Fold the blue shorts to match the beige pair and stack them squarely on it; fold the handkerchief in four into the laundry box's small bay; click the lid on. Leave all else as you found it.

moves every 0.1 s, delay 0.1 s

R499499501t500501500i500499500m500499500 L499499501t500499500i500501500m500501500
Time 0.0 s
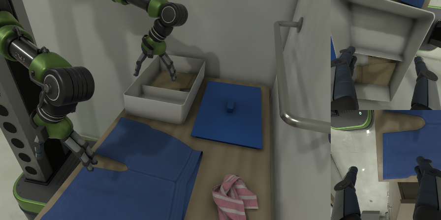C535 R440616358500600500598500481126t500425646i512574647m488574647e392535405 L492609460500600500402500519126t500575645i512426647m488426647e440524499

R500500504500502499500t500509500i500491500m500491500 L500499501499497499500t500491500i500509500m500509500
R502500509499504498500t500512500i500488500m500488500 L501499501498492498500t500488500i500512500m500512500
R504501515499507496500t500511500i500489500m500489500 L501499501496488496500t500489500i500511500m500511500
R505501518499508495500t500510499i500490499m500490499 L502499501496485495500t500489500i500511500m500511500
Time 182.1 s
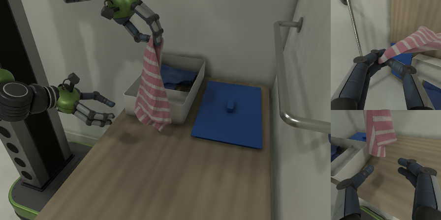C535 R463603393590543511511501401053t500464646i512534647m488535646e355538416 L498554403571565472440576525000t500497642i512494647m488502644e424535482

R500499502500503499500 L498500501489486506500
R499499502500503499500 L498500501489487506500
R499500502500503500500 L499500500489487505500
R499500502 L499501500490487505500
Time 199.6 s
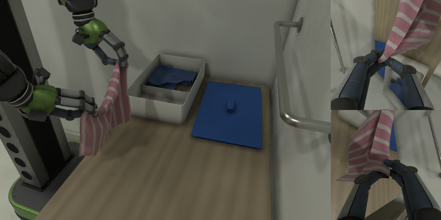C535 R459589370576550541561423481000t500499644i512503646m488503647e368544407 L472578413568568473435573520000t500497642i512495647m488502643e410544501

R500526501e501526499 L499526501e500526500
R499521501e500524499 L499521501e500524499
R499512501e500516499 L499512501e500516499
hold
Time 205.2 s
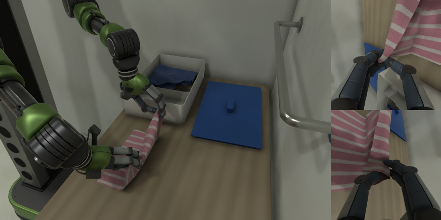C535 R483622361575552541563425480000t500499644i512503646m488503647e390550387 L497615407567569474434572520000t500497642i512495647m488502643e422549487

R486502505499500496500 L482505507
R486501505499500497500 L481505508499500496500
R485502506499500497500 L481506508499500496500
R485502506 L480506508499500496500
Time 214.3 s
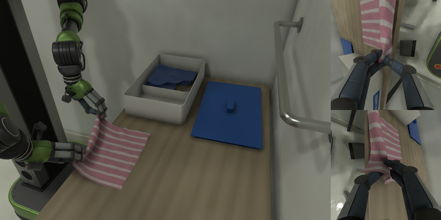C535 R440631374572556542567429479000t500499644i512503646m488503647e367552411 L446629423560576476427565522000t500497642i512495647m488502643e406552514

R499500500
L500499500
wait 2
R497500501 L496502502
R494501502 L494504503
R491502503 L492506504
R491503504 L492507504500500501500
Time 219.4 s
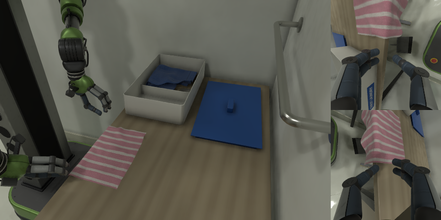C535 R431631361570559540570432479029t500476645i512522646m488523646e371547405 L443631434557579477425561523028t500523645i512478646m488478647e404546521

hold
hold
hold
R500495501498502504500 L502496499501501503500
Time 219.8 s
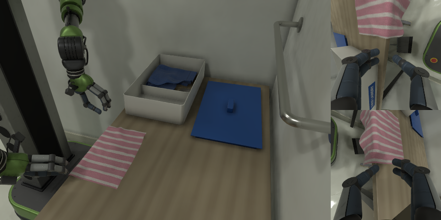C535 R431631361570559540570432479029t500476645i512522646m488523646e371547405 L443631434557579477425561523028t500523645i512478646m488478647e404546521

R501490501497504508500 L504492497501501505500
R503487502495506511500 L507489495502501508500
R505486503495507513500 L508488494502500509500
R506488504494507514500 L509489492503500511500
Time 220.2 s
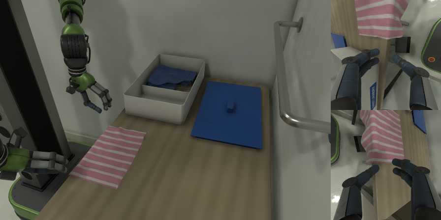C535 R431628361566567534575438478029t500476645i512522646m488523646e369547409 L445628433552583478421556525028t500523645i512478646m488478647e404546519

R507489504494507516500 L510490490503500511500
R508492505494507516500 L511493489503501511500
R509494505493507517500 L513495488503501511500
R511497506493506517500 L513498486504500512500
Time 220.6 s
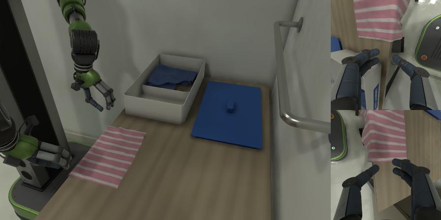C535 R434625362554581523584451475029t500476645i512522646m488523646e366546410 L448625430540590480414544527028t500523645i512478646m488478647e406547511

R513499507492505517500 L514501484505500512500
R515502508492505517500 L514503483505500511500
R515505509492504517500 L514504482505500511500
R516506510493504516500 L514506482504500510500
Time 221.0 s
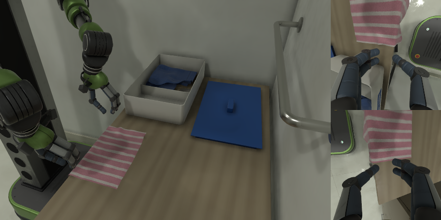C535 R438625365537592511591467473029t500476645i512522646m488523646e369547405 L453626425527595485409530529028t500523645i512478646m488478647e413546498

R515508511494504515500 L514507481504500510500
R515509511494503514500 L513508482503500509500
R514509510495503513500 L511508484503500508500
R509506507 L507505490
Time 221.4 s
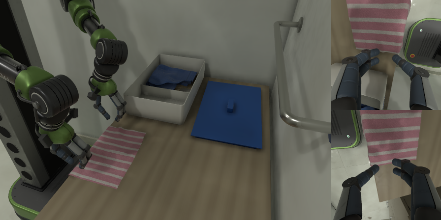C535 R443629368520598502594482472029t500476645i512522646m488523646e376547400 L458629418515598489406518530028t500523645i512478646m488478647e422544486

R504502504498501504500
R500500502 L500500499
L499499501500500500500
hold
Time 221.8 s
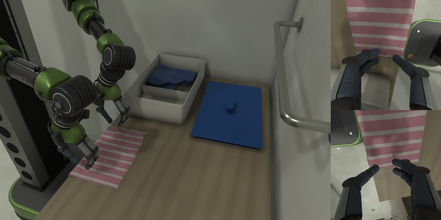C535 R445630369514599499595486471029t500476645i512522646m488523646e379547400 L459630416512599490406514530028t500523645i512478646m488478647e424543483

L499500501t500498500i500502500m500502500
R499503500501500501500 L497503500501499502500t500494498i500504499m500505499
R497506501502499502500 L494506501502499503500t500498500i500502500m500502500
R495509501502499504500 L493508501503498504500t500493498i500505499m500506499
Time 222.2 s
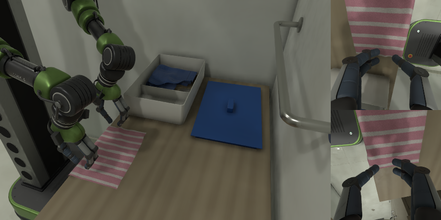C535 R445630369514599499595487471029t500476645i512522646m488523646e379547399 L459631416511599491405513529023t500520645i512480646m488480646e424542482

R495510501502499505500 L492510501503498504500t500502501i500499501m500499500
R496511501502499505500 L493512501503498504500t500502501i500499501
R497512501501499504500 L495512501502498504500
R498512501501499504500 L496512501502499504500
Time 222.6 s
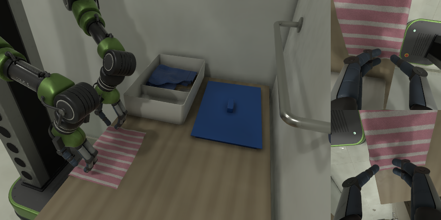C535 R443634369508600502596493472029t500476645i512522646m488523646e383546397 L456634416506600495404507528023t500520645i512481647m488481646e427541479

R499511501501499503500 L498510501501499503500
R499507501 L498507501501500502500
hold
hold
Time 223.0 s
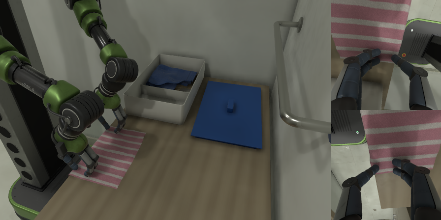C535 R443638369505600503596496473029t500476645i512522646m488523646e386546396 L456638416502600497404503527024t500521646i512480647m488480646e429539476

hold
hold
L500500501
R500500501
